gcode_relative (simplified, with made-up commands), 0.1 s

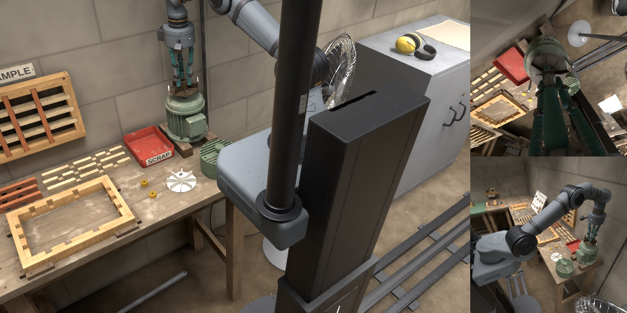R 670 -26 257, 0 0 -100, 19 -98 0, 27. Base. Camera -424 538 915, 63 -45 -64, -58 -81 1

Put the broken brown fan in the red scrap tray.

G91 G1 X-0.2 Y0.7 Z10.5 A0.0 B0.0 C0.0 S16.6
